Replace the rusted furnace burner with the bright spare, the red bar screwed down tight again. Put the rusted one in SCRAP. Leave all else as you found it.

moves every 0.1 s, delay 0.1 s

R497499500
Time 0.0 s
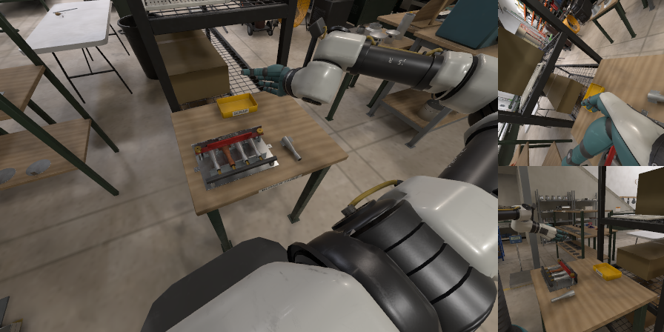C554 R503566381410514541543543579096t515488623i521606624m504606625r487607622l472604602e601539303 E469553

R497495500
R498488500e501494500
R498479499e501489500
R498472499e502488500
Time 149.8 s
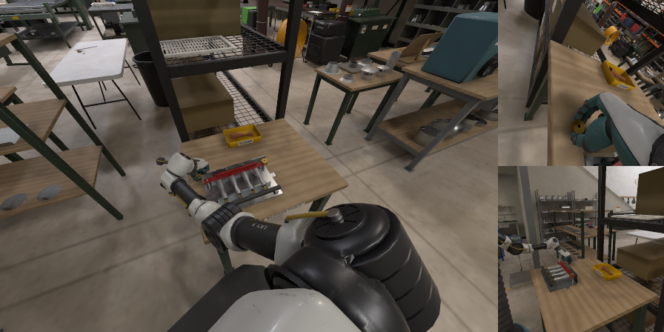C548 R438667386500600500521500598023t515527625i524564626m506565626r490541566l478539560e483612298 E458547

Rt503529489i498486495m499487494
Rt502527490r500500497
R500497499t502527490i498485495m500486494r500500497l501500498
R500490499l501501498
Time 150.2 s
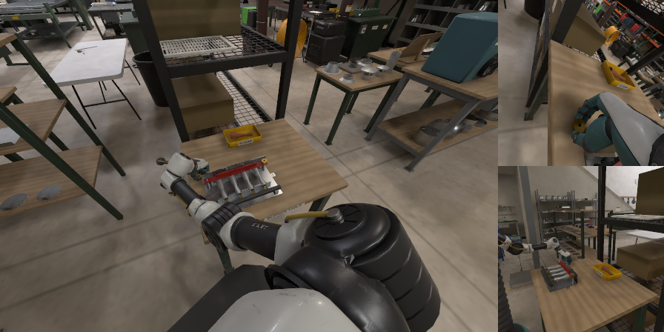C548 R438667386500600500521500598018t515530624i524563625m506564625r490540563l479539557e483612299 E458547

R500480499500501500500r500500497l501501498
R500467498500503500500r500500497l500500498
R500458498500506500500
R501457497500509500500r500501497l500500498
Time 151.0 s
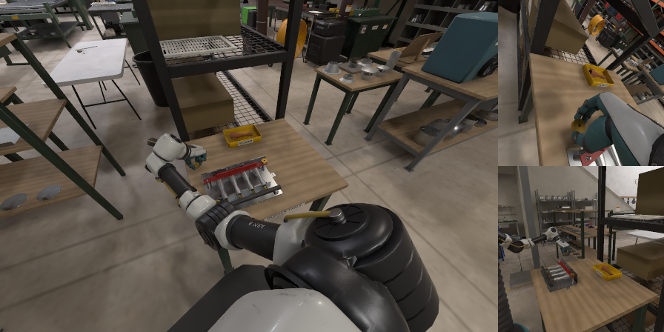C548 R440645384500600500540500592018t515530624i524563625m506563625r490541557l479540552e480610298 E458547

R512495485500518499500
R513498485500518500500r499501499l500501499
R513498485500519500500
R513498484500518500500
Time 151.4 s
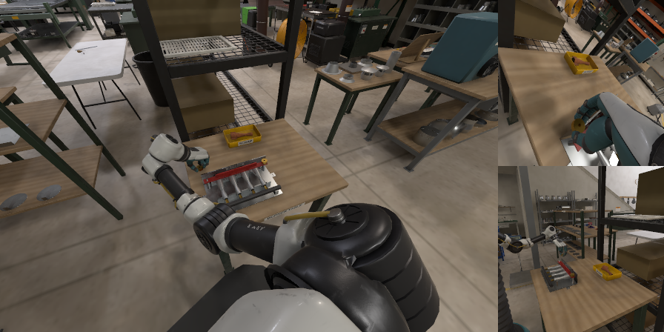C548 R445644378500600500562500578018t515530624i524563625m506563625r490542556l478541551e479610296 E458547

R513498484500518500500
R512501486500517500500
R510504488500514499500
R507507491500509499500
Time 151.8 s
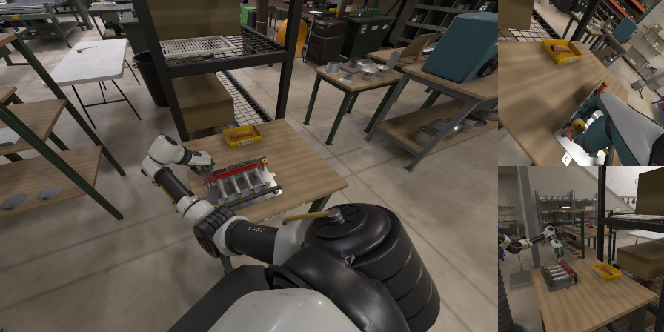C548 R450644373499600501580500561018t515530624i524563625m506563625r490542556l478542551e479611295 E458547

R504509495500505500500
R502508497
R501504498500501500500
hold
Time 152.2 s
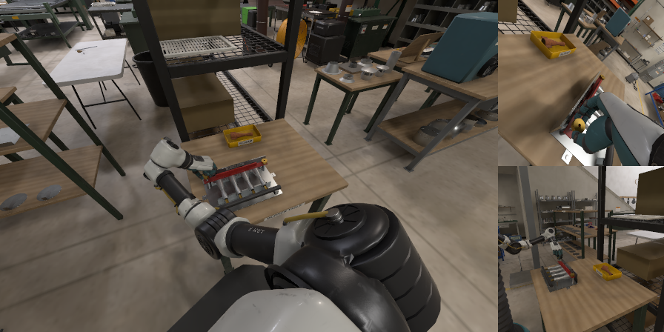C548 R452648371500600500584500555018t515530624i524563625m506563625r490542556l478542551e480612294 E458547

hold
hold
R499500499
R500503498
R500503498
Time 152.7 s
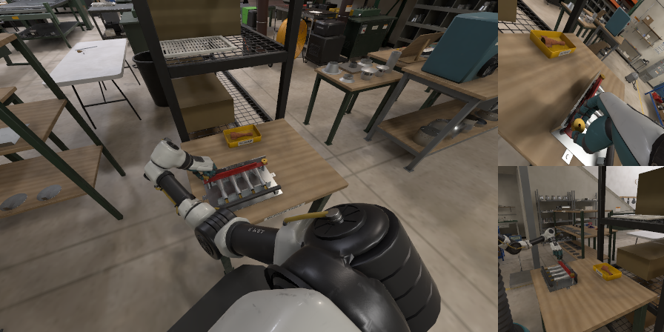C548 R452649371500600500584500555018t515530624i524563625m506563625r490542556l478542551e480612294 E458547

R500503498t504527490i497485495
R501501499
R503499500
R501498501
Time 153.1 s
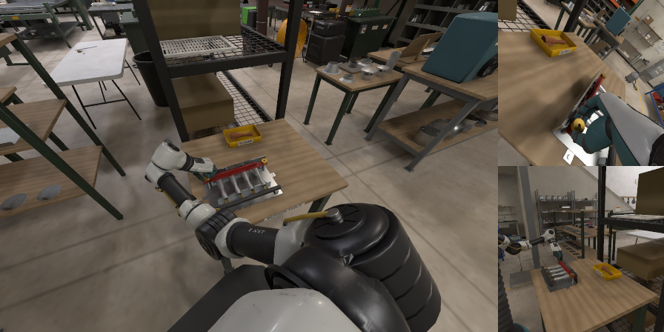C548 R452650371500600500584500555018t516530624i524563625m506563625r490542556l478542551e480612294 E458547

R498498501
R497498499
R497498497
R497498495
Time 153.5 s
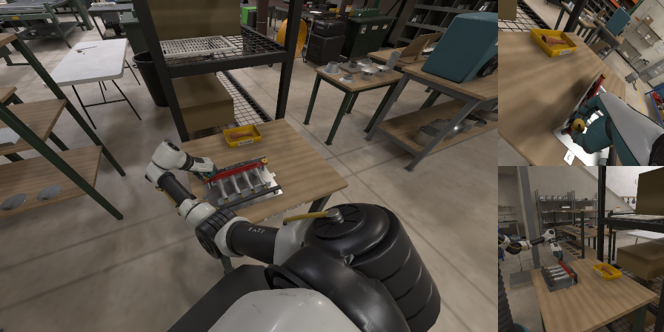C548 R452650372500600500584500555018t516530624i524563625m506563625r490542556l478542551e480612295 E458547

R499499494
R501499495
R503499496
R503499499
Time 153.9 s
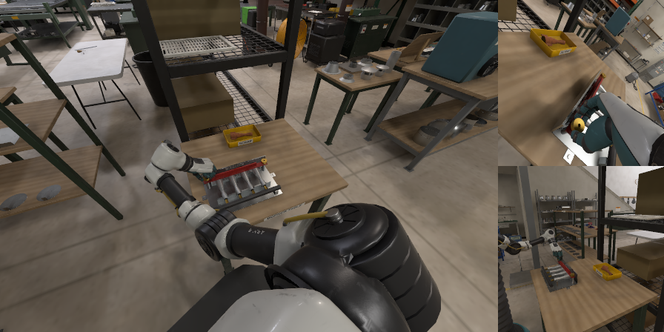C548 R452650371500600501584500555018t517530624i524564626m506563625r490542556l478542551e480613293 E458547

R502499500t501526490i497484494m500488495
R500500500
R499500499
R499501498
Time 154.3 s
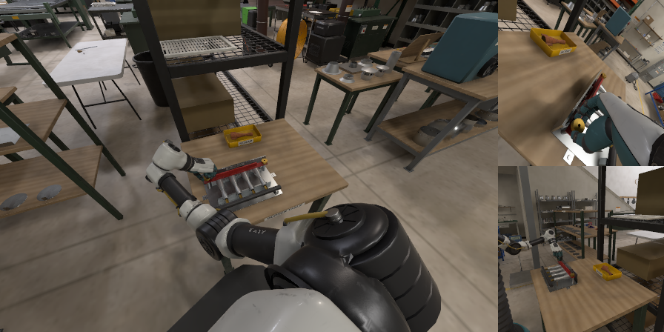C548 R452651371500600500584500555018t516530624i524563625m507563625r490542556l478542551e480613294 E458547

R499500498
R499500498
hold
hold
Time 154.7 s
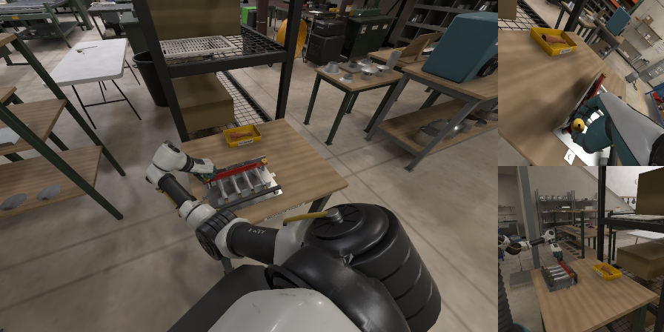C548 R452652371500600500584500555018t516530624i524563625m507563625r490542556l478542551e480613294 E458547

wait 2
Rt501520493i498488496m499490496
R500499498t500507498i499496499m500497499
R500498498t500499500i500501500m500501500
R500497498500499500500t500497500i500503500m501503500
R500494498500495500500t500495500i500505500m500505500
R500491499500489500500t500483500i500516500m500517500r500500503l500498504
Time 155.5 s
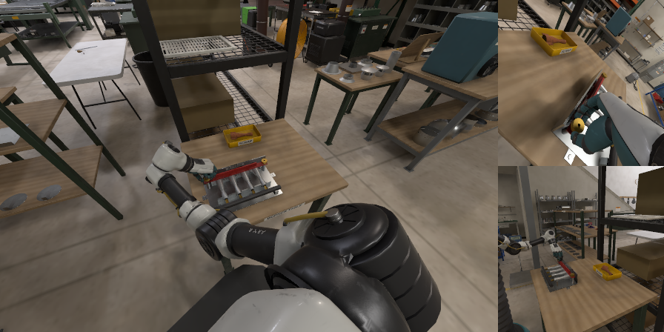C548 R452652371500600500583500556024t516528624i524567626m507566625r490542556l478542551e480613294 E458547

R500488499500484500500t499481500i499521499m500522499r500499504l500499503
R500487499500482500500t499486500i499514499m500515499r500498507l501498506
R502489502500481500500m500505500r500499504l501500503
R504492507500481500500i500499500r500501503l500500503
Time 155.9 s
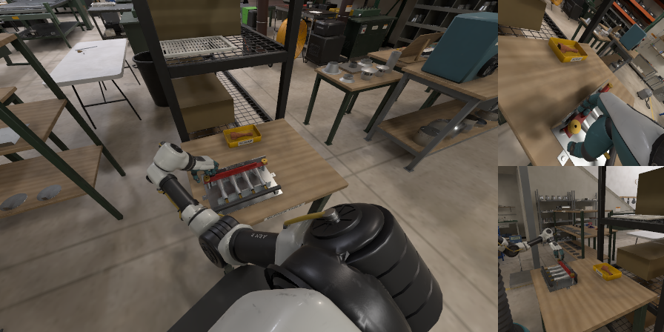C548 R452647371500600500569500573061t515510624i523585625m507586625r490541562l478540556e482616291 E458547

R508495512500480500500r500500502l500500502
R510497516500480500500r500500502
R511498518501480500500
R511498519501480500500r500500501l501500501
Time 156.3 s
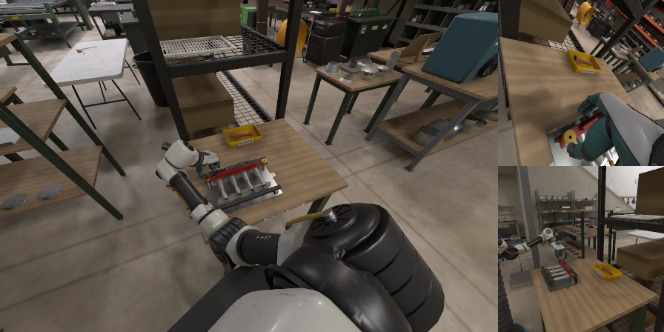C548 R455646377500600500546500589061t515509624i524584625m507585625r490541564l478540558e488619291 E458547

R510499516500481500500r500499501
R507500512500483500500
R505505505r500499501l500499501
R505511498501496500500
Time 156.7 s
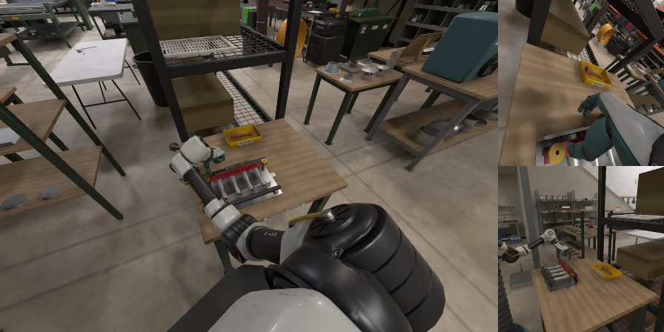C548 R459647383500600500522500598060t515509624i524584625m507585625r490540565l479540559e495622295 E458547

R503512491
R500508488
R492504483
R484500482
